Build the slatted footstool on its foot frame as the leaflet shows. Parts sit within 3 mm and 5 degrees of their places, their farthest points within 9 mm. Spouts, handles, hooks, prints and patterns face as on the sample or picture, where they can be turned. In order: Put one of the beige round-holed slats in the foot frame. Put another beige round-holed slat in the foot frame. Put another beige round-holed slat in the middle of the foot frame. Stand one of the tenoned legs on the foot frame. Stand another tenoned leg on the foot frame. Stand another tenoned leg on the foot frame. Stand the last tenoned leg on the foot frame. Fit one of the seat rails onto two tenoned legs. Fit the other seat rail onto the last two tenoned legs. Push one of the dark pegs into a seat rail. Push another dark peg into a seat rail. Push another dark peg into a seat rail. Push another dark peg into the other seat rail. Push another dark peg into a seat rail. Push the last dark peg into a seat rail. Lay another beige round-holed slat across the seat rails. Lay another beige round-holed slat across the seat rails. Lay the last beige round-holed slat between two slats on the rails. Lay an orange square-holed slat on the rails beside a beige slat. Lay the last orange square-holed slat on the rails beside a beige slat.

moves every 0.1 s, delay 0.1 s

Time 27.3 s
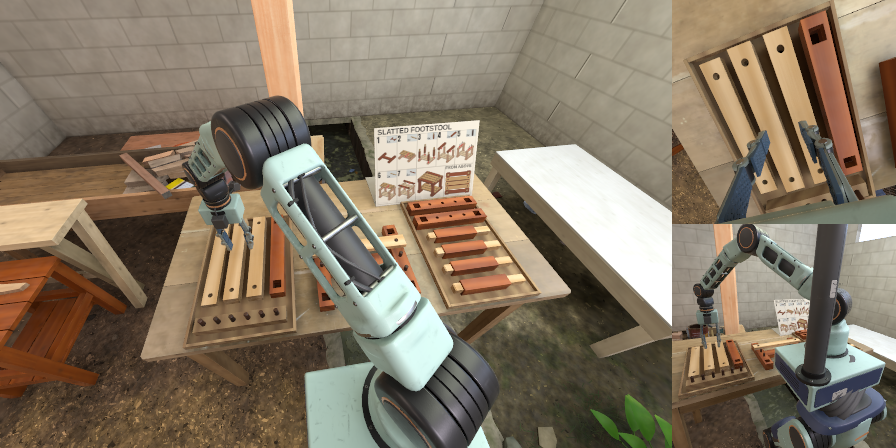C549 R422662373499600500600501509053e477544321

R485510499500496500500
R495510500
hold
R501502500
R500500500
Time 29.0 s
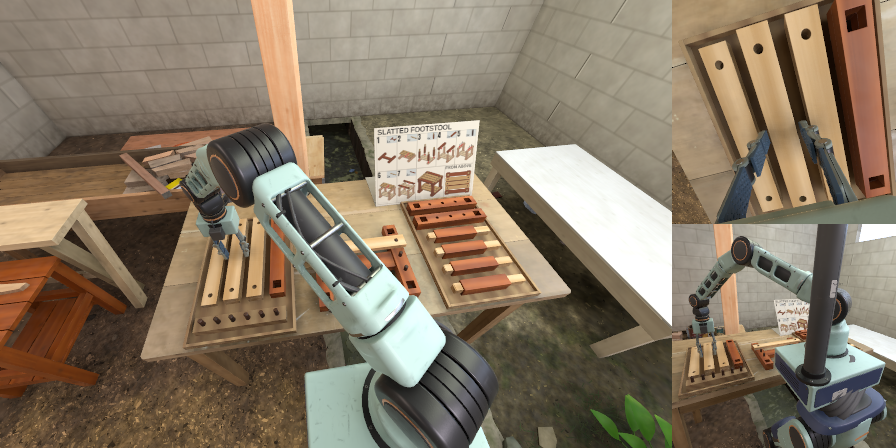C549 R416673373499600501599501514053e471554323

R500500500500500500460
R500500500500500500460
R500500500500500500490
R500500500500500500490
R500500500500500500490
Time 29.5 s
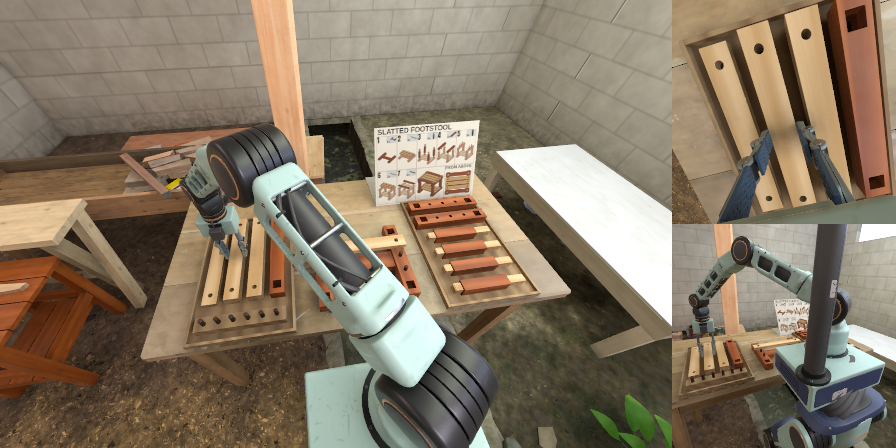C549 R416673373499600501599501514043e471554323

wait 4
R503489500
R508479499500502500500
R520475497500507500500
R534478494499513500500
R540482492499517500500
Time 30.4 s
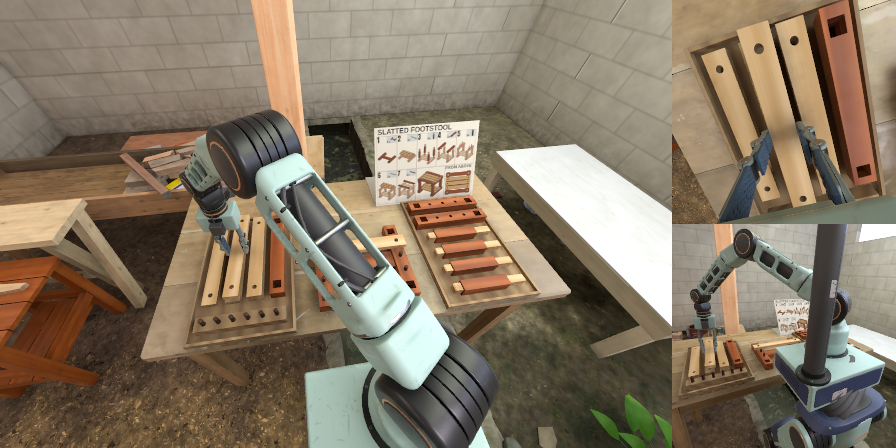C549 R421666372499600502600501509043e475547321

R540487492499518500500
R540491492500518499500
R540493492500518499500
R540494492499519500500
R541495493499519500500
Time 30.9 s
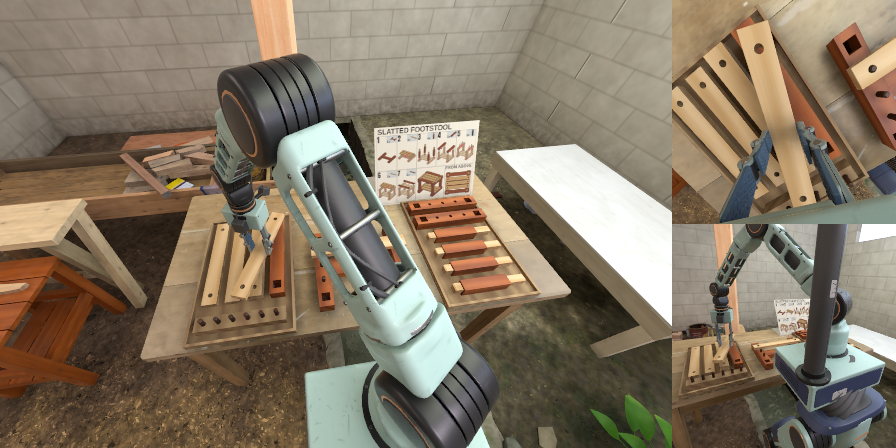C549 R443659367499600502597501476043e485531315

R541496493500518499500
R540496492500518499500
R540497492500518500500
R541498493499519500500
R541498492499518499500
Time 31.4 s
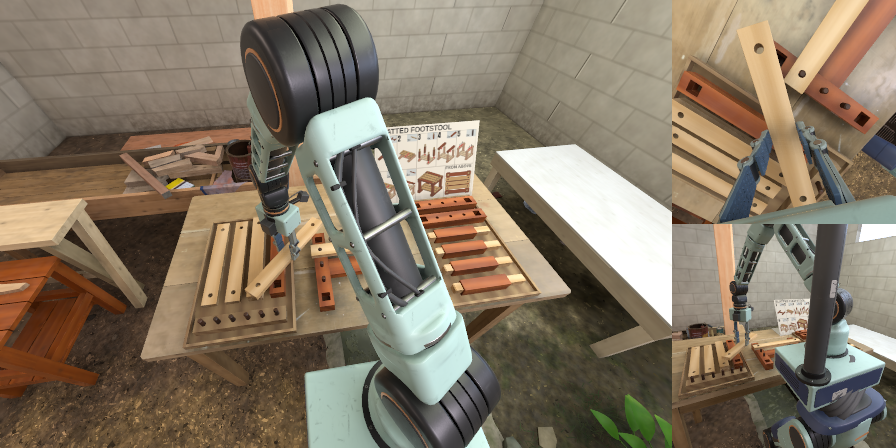C549 R465657363499600502583502444043e494522311

R541498492499518499500
R541499492500518499500
R541499493500519500500
R540500493499518500500
R540500493499518500500
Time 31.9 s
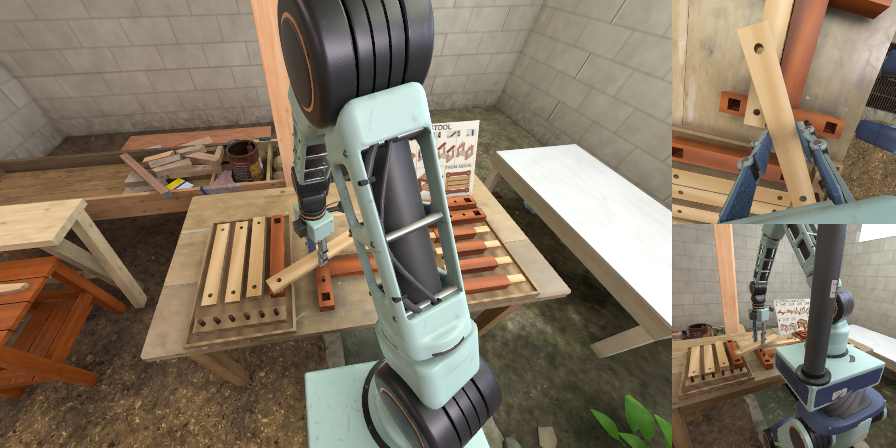C549 R488657359499600501558501418043e503517307

R540501492500518499500
R540501492500519499500
R541502493500518499500
R542503493500517500500
R537504493500512500500
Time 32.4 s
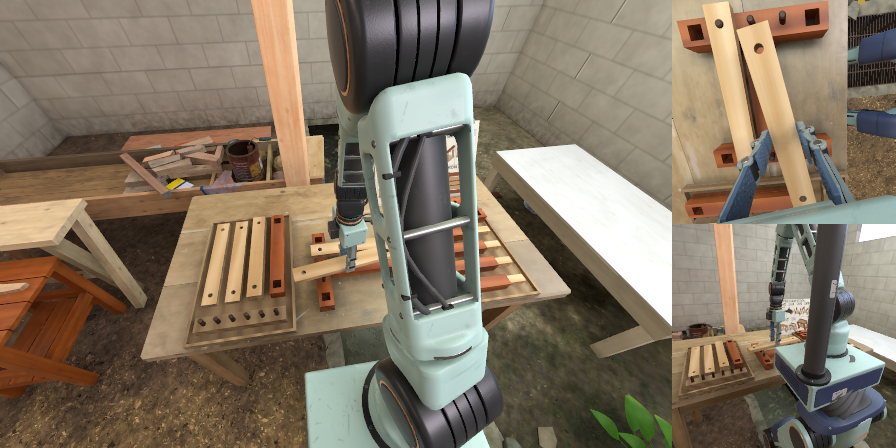C549 R510658355500600501526501403043e511514306

R529505494500506499500
R516508497500502499500
R505509499
R500506501
hold
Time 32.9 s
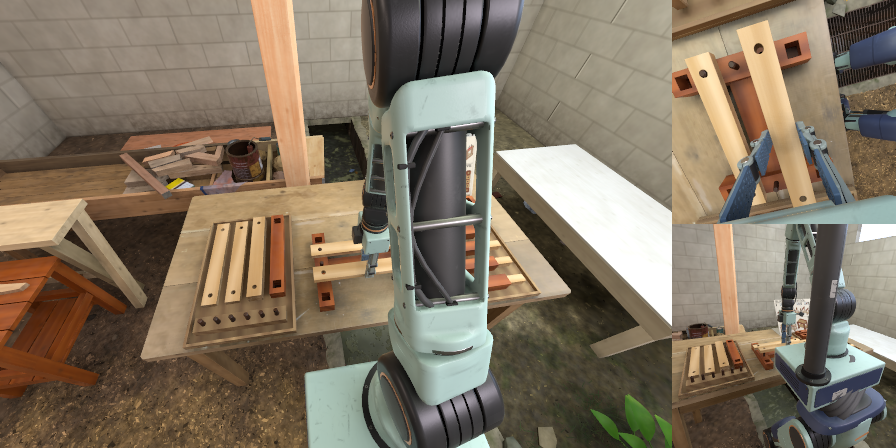C549 R522661352500600501514501401043e516515309

R500500500
hold
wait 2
R499503500
R499507500499500500500
R500510500
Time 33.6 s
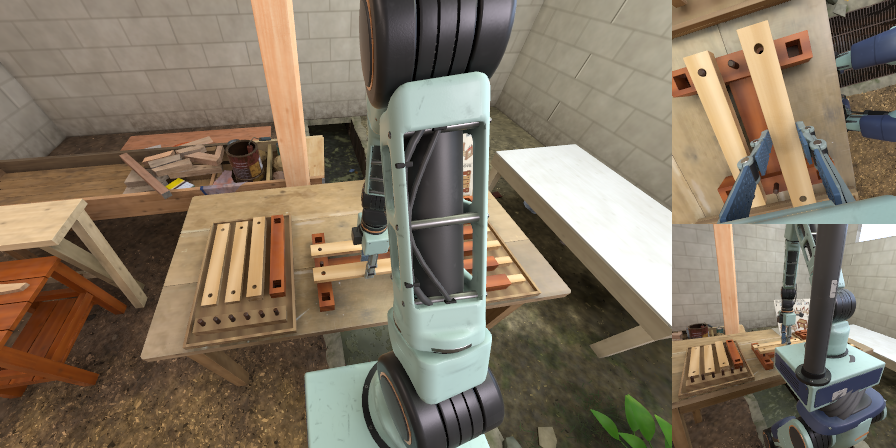C549 R522663353500600501515501401043e515515310

R500510500
R500510500
R500510500
R500507500
hold
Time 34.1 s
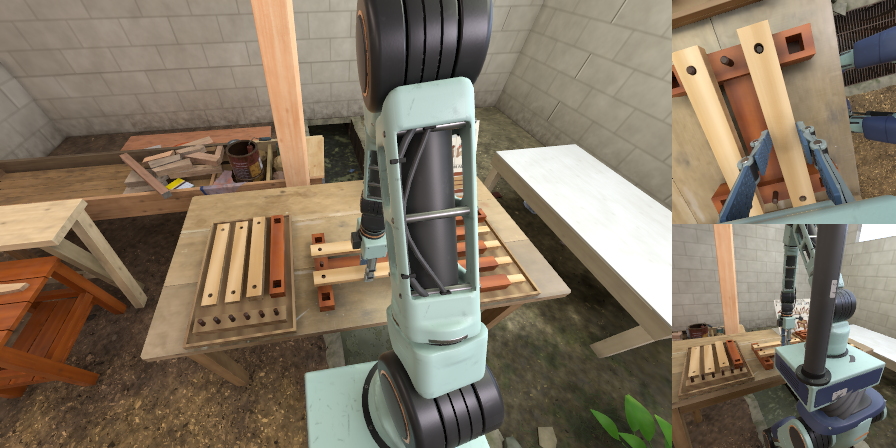C549 R522668353500600500515500401043e515518315

hold
hold
R500501500500500499510
R500501500500500499507
R500500500
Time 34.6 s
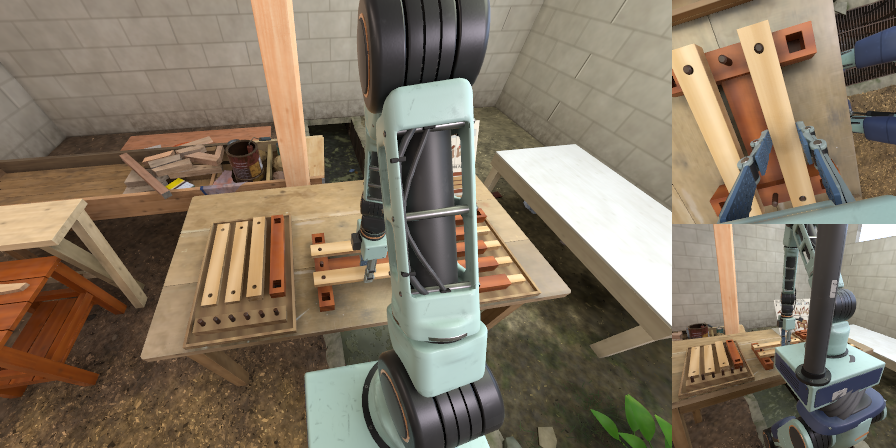C549 R522669353500600500515500401046e515519316

hold
R500495499
R500487500500500501500
R492485499
R480491497e493494489
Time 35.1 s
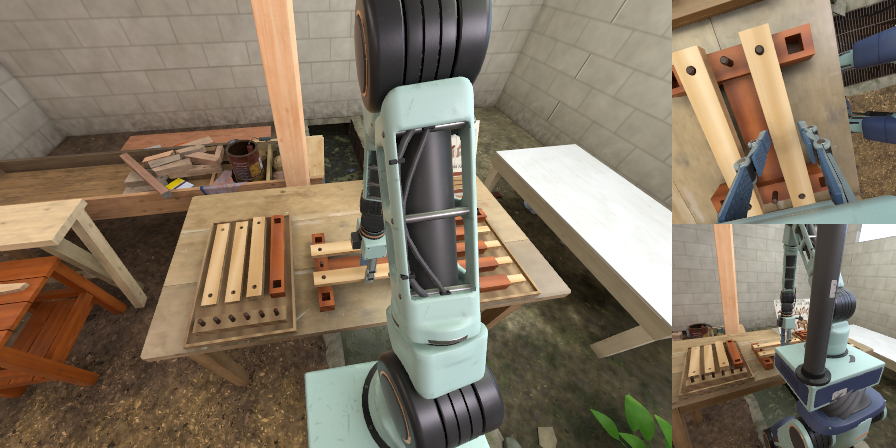C549 R522666352500600500515500401050e515517314

R466497495500500500466e485498491
R455499494e476500491
R454500493e474501491
R463500494e480502493
R477500496e489501495
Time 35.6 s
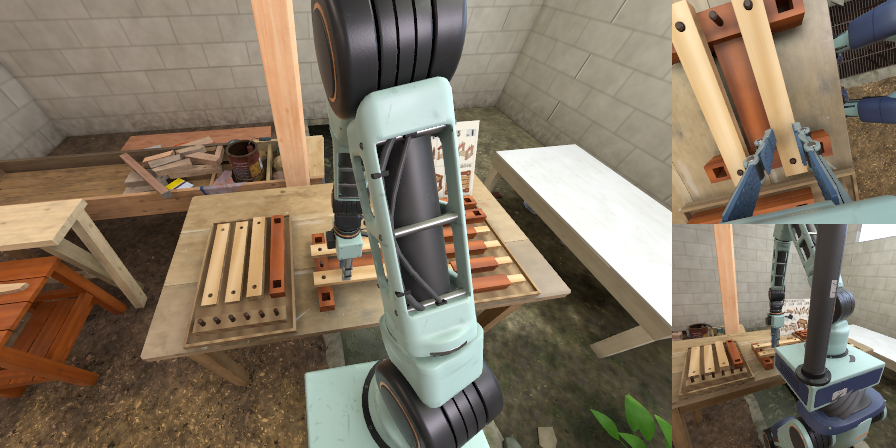C549 R504664350500600500515500401025e506516308

R491500498500500500500e497501499
R498504500
R500510501
R501513500
R501511499
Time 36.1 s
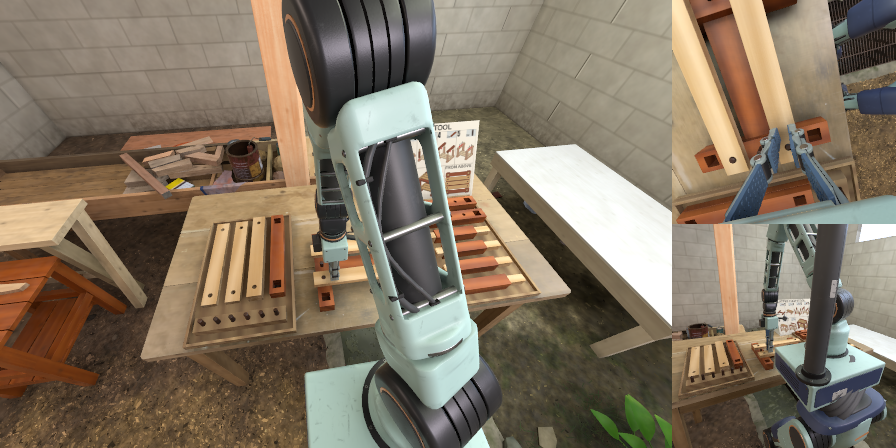C549 R498666349500600500515500401016e502518309

R501511497
R501513497
R501512497
hold
hold
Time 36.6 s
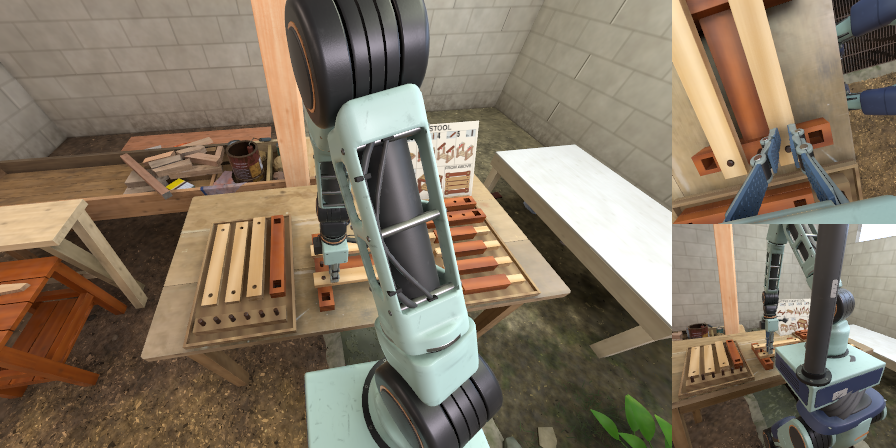C548 R497668349499600501515501401016e502519311

R501507498
R500501500
R497492501
R492482502500498500500
R480479504500492500500
R468483506500486500537
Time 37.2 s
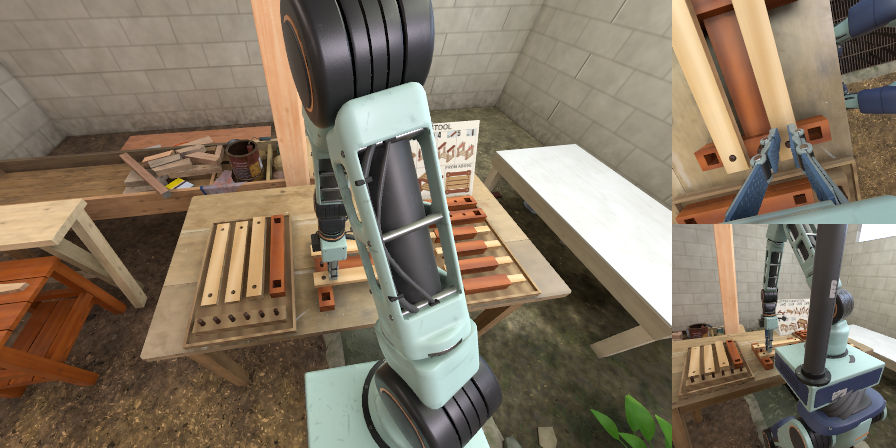C549 R496664349500600500516500401016e502517307

R463490507500483500500
R462494508500482500500
R463497508500482500500
R463499508500482500500
R463500508500482500500
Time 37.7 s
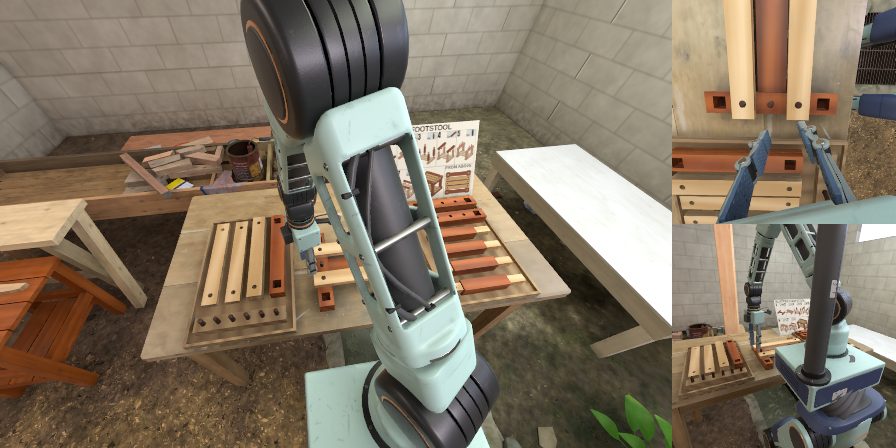C549 R477658353500600500545500411053e496518304

R463501507500482500500
R463501508500482501500
R464502508500482501500
R463503508500482501500
R462503508501481501500
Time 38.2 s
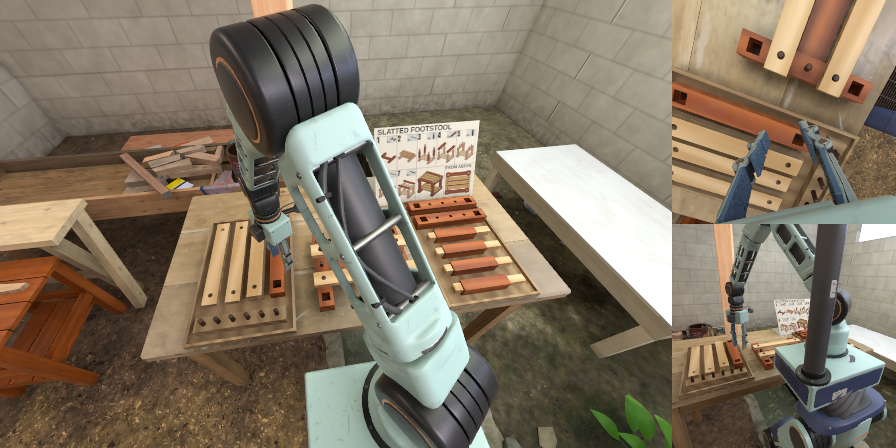C549 R457658358500600500573500431053e488523307

R463503508501482500500
R463504508500482500500
R463505508500482501500
R463505508500481501500
R462505508500481501500
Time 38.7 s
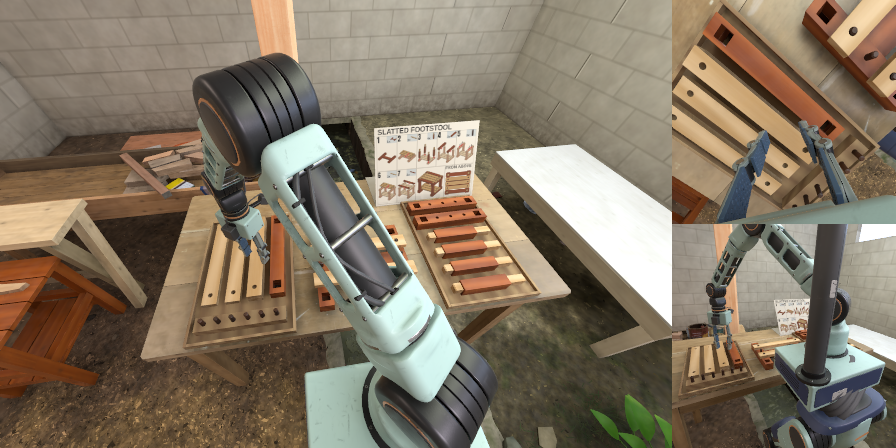C549 R436660362500600500592500460053e480532312

R463506508501482501500
R463506508501482501500
R462507508500482500500
R461508509500482500500
R462508508500483501500
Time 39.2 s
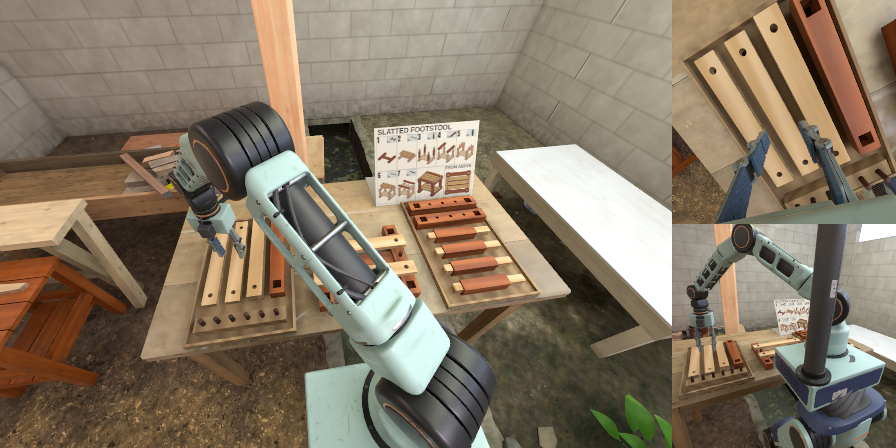C549 R415663367500600500600500495053e471546317

R466508507500487501500
R473509506501493501500
R484510503
R494510501
R500506501
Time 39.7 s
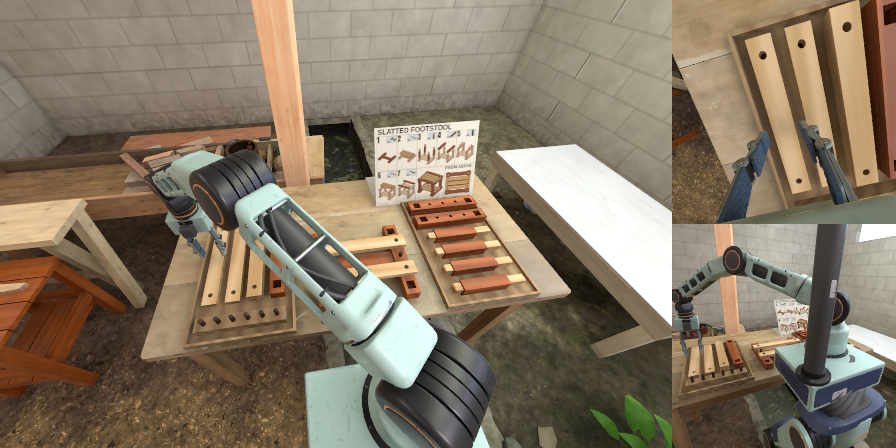C549 R400668370500600500599500514053e463563320

R500502500
hold
R500500500
hold
hold
R501506500
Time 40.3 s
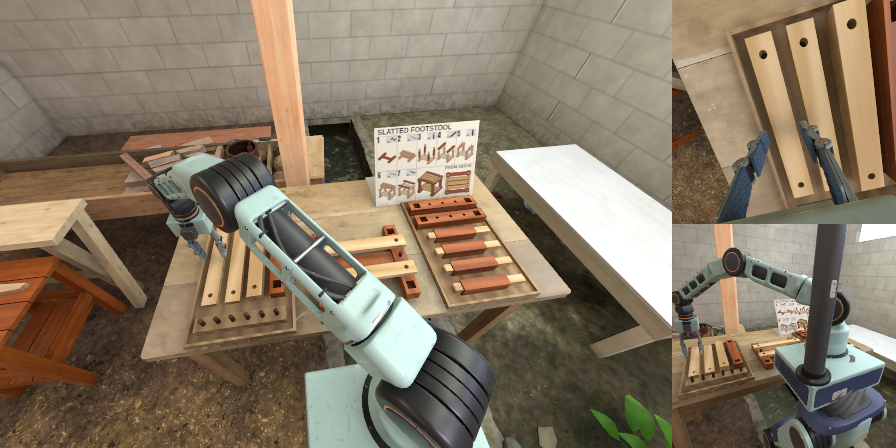C549 R400670370499600501599501514053e463563320

R501512500
R501516500
R500514501
R499510500
R499505500
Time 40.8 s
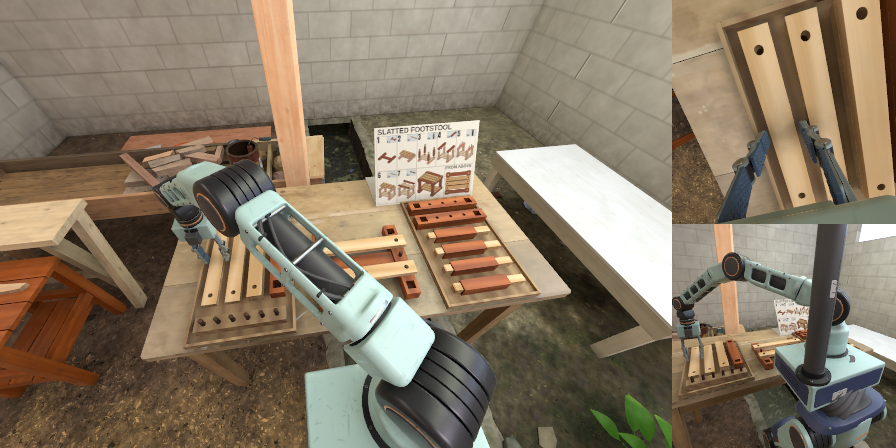C549 R400676370499600501599501514053e462567321

hold
hold
R500500500500500500460
R500500500500500500460
R500500500500500500460
R500500500500500500460
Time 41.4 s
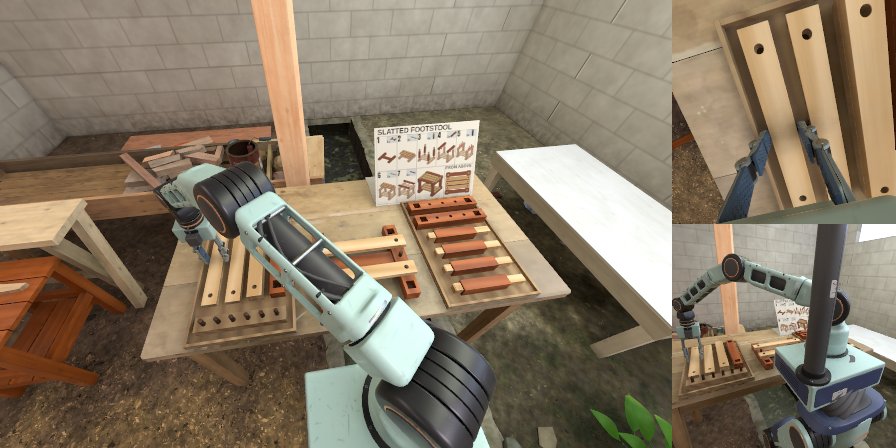C549 R400677370499600501599501514044e462568321

R500500500500500500490
R500500500500500500490
R500500500500500500490
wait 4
R500490500
R503479500
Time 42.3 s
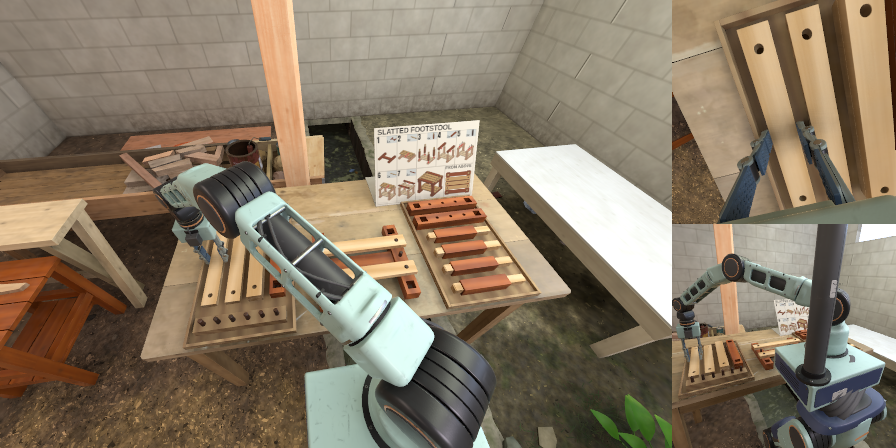C549 R400677370499600501599501514043e462568321

R513472500500503500500
R525474499499506500500
R536478499499511500500
R543483499500516499500
R545488498500518499500
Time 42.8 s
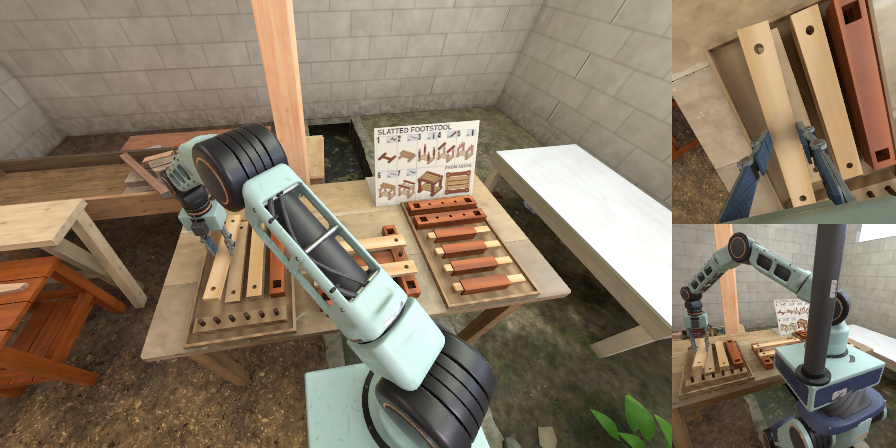C549 R412664370499600501600501501043e469552319

R545490498500518499500
R545492498499518500500
R544493499499518500500
R544495499499518499500
R544495499500518499500
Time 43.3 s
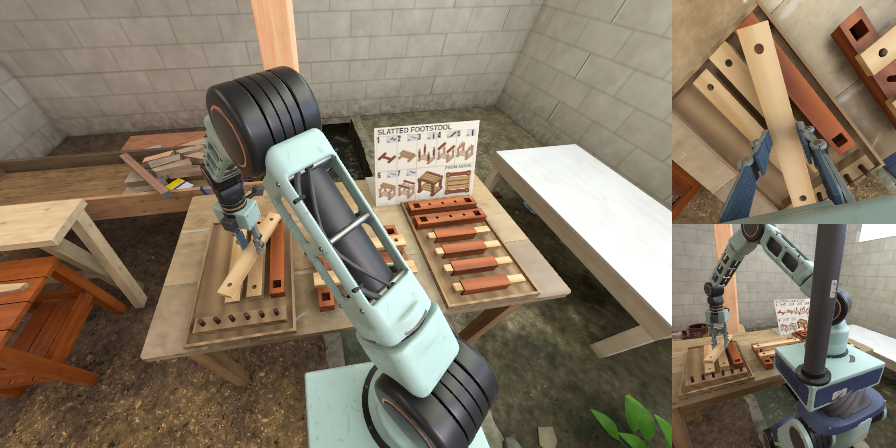C549 R437659369499600501594502467043e480535316

R544496498500518499500
R544496498500517499500
R544497498499517500500
R544497499499518500500
R544498499500518499500
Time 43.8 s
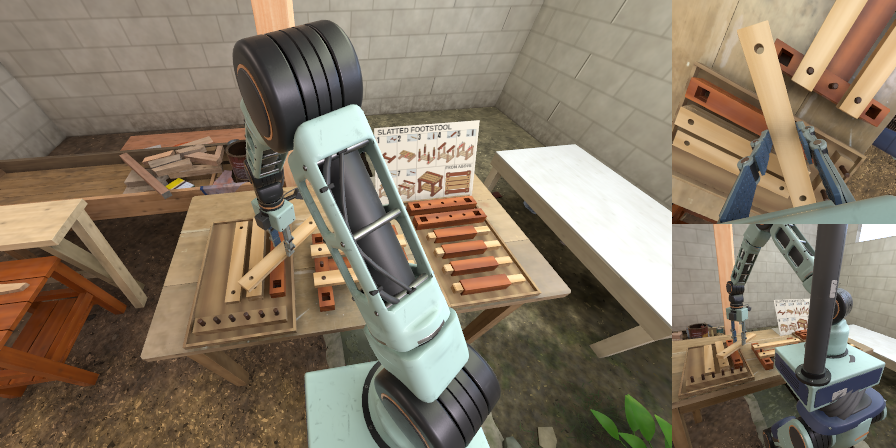C549 R461658367499600500578501437043e490526313

R545498499500518499500
R544498498500518500500
R544499499500517500500
R544500499499517499500
R545500499499518499500
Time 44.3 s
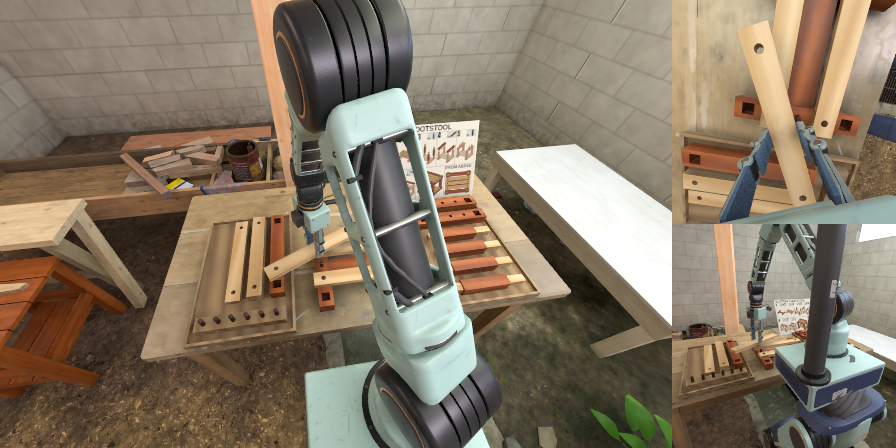C549 R486657367499600501553501415043e500520311

R545500498500518499500
R544500499500518500500
R546501499500517500500
R544503499500515499500
R538504499500510499500
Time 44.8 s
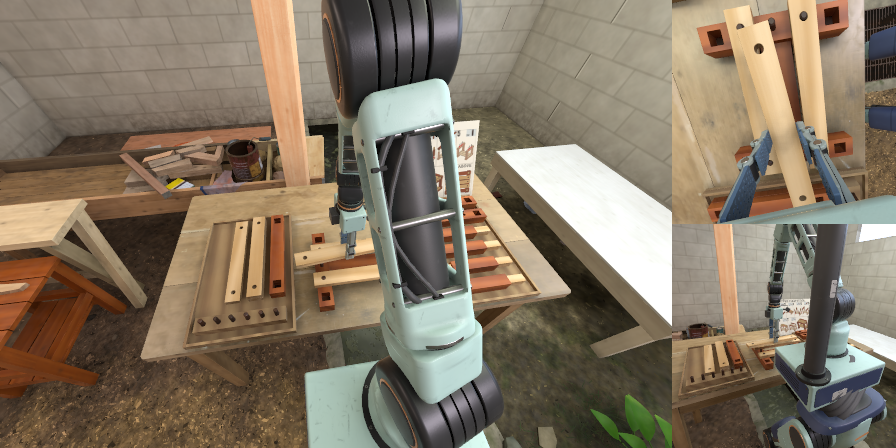C549 R510658366499600501522501402043e509518312

R528505499500505499500
R515508499
R504509499
R500506500
hold
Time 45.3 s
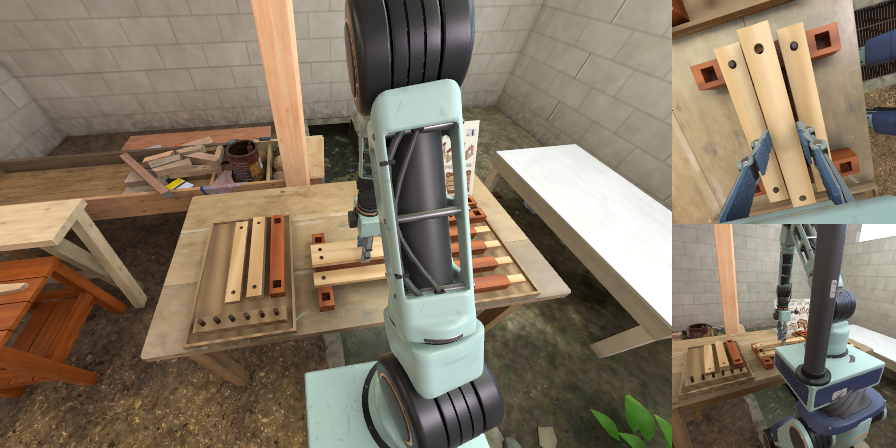C549 R521662365500600500514500401043e513519315

hold
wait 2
R500505500
R499510500500500501500
R499512500
R500511500
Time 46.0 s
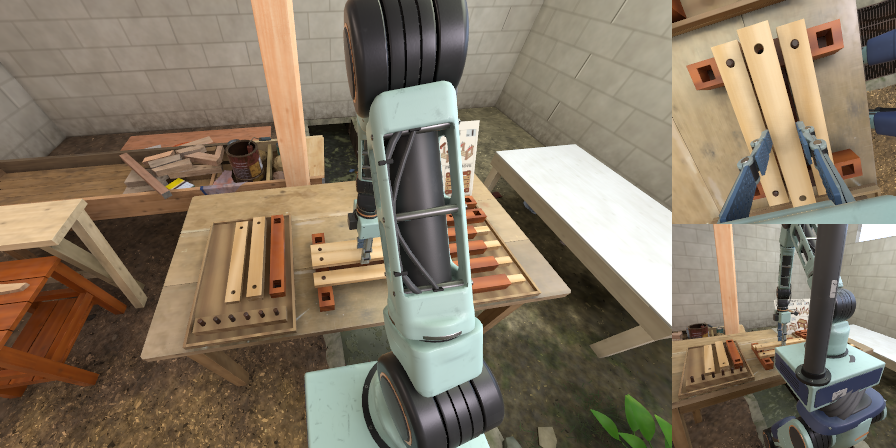C549 R520664366500600500514500401043e513520317

R500507500
R500503500
hold
hold
R500501500500500500510
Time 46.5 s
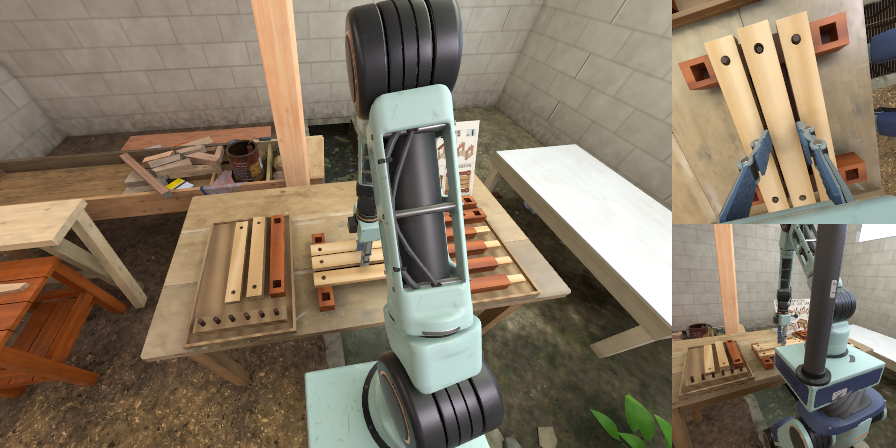C549 R520667366499600501514501401043e513522320

R500500500500500500507
hold
hold
R500497500
R500491500
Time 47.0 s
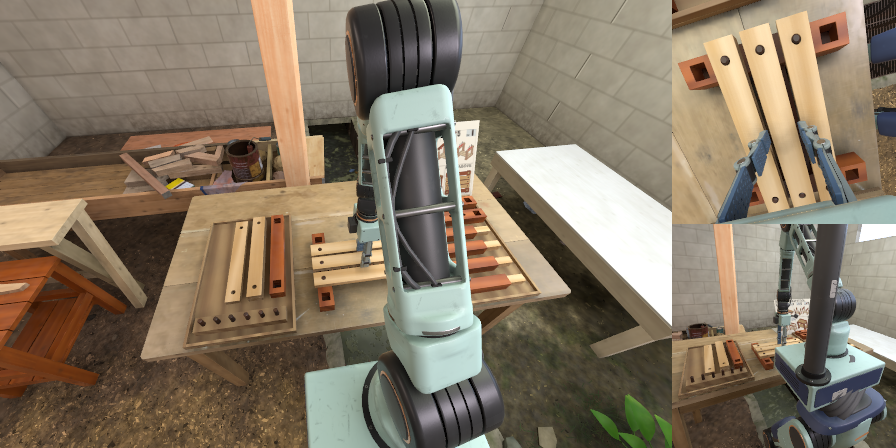C549 R520667366499600501514501401050e513522320

R493490499
R480493496
R466498495500500500466
R454500493
R453500493e479501492
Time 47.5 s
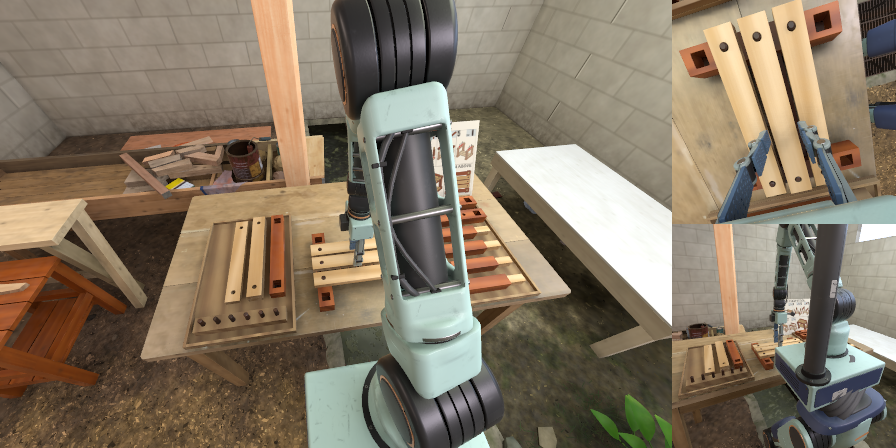C549 R512664364499600501514501401048e509520316

R463500494
R477500497
R491500499
R498503500
R500509500
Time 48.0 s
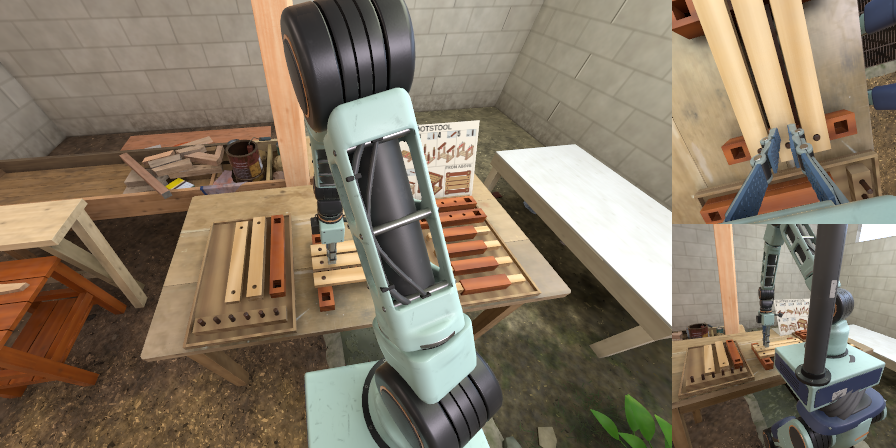C549 R496664362500600501514501401016e501521313

R501513499
R501513498
R501511497
R501513497
R501513497
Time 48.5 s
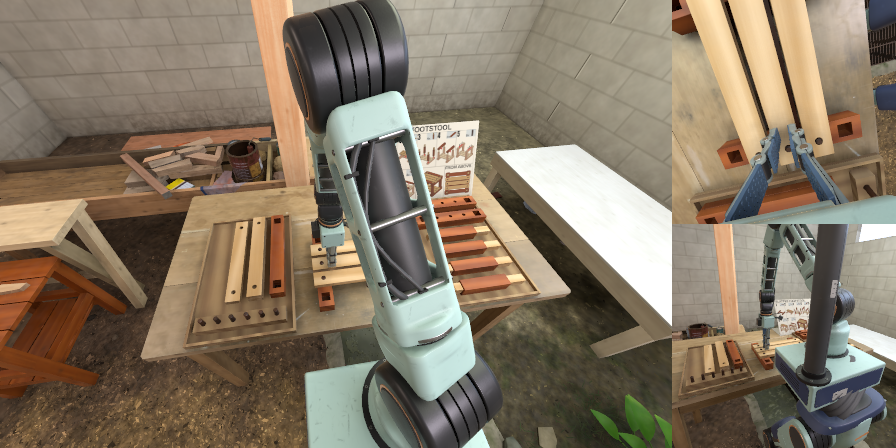C549 R495667362499600501514501401016e500523316

hold
hold
R501508499
R501501500
R501491500
R500482500
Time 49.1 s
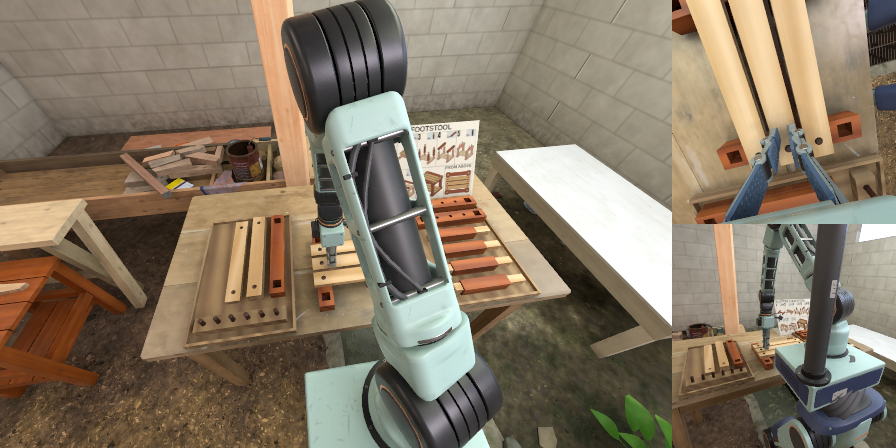C549 R496667362499600500514501401016e500523315

R500477500
R500480500
R500488500
hold
hold
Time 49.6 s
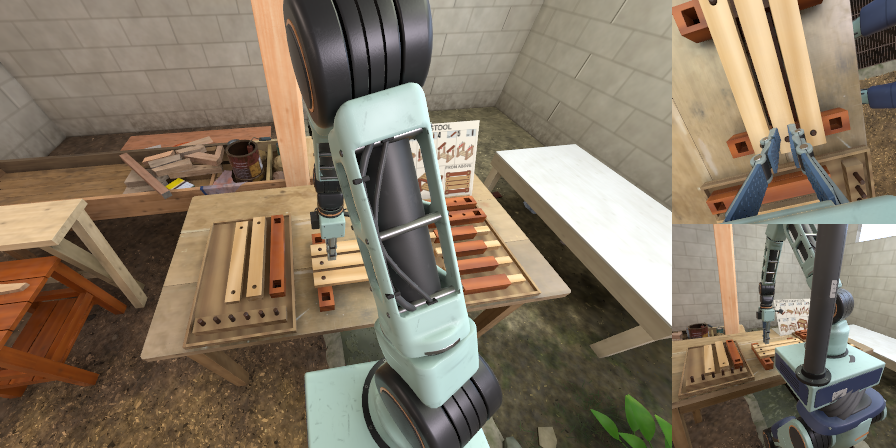C549 R496658362499600501514501401016e502518309

hold
B499497500
B499494500
B500489500
B500485500
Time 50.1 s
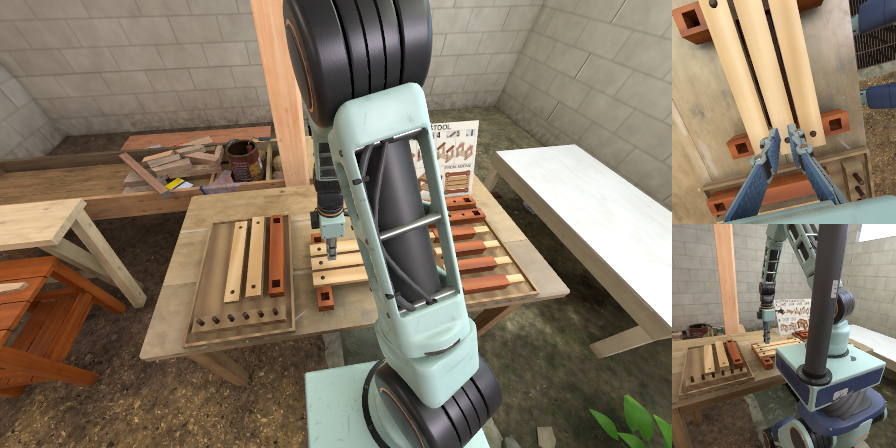C549 R496658362499600501514501401016e502518309

B500481500
B500477500
B499474500
B499471500
B499468500
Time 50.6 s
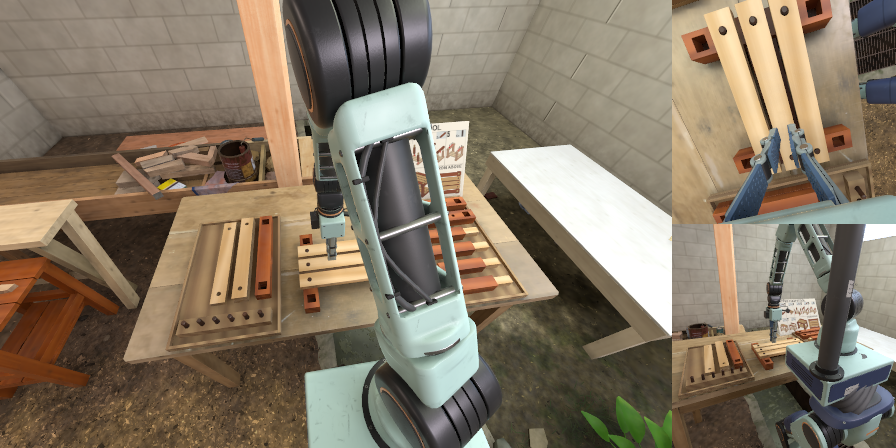C549 R496658362499600501514501401016e502518309

B500466500
B499464500
B499463500
B499462500
B500463500
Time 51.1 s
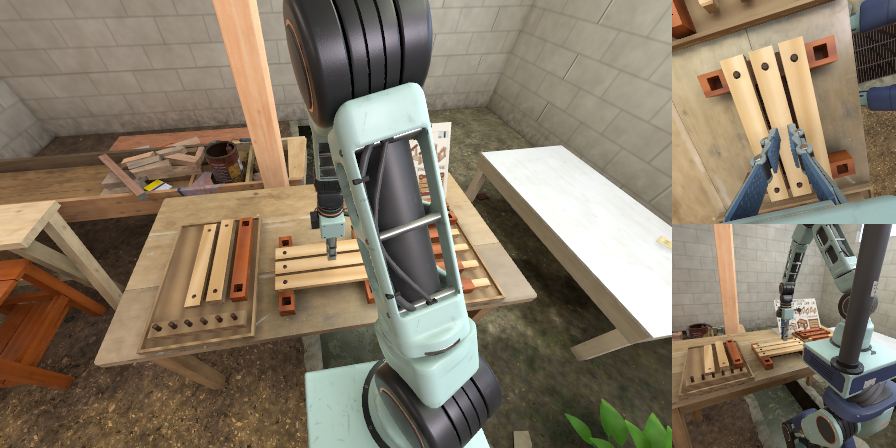C549 R496658362499600501514501401016e502518309

B499463500
B499464500
B499465500
B500467500
B500470500
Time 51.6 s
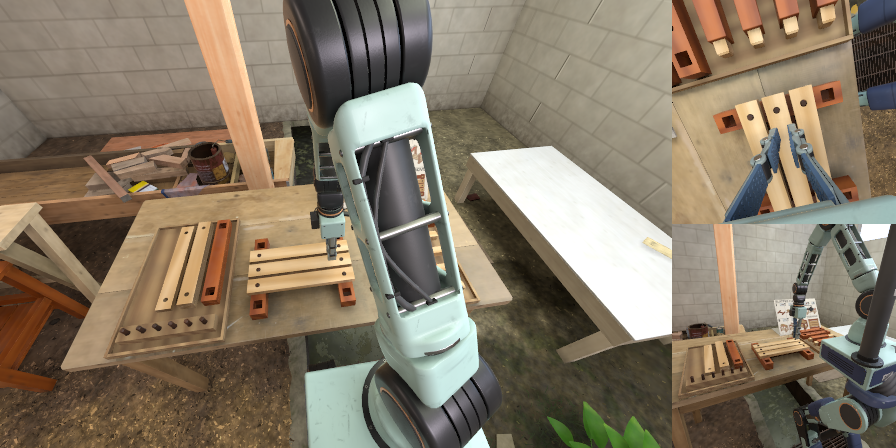C549 R496658362499600501514501401016e502518309

B499472500
B499476500
B499480500
B500483500
B500487500
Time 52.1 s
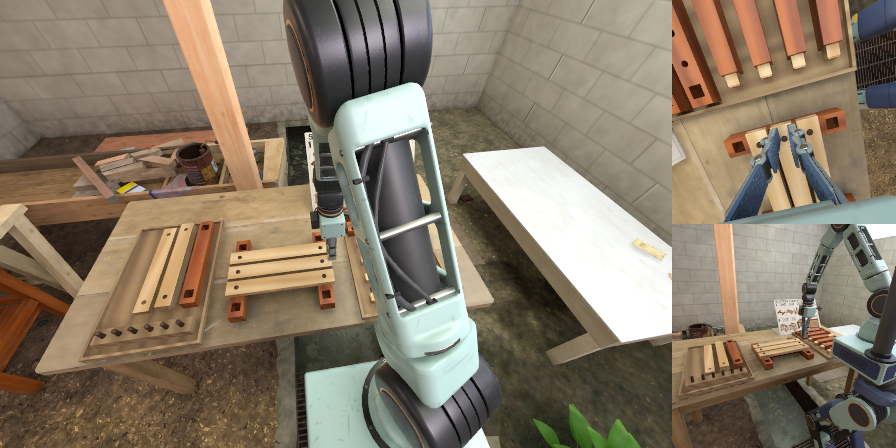C549 R496658362499600501514501401016e502518309

B500491500
hold
hold
hold
hold
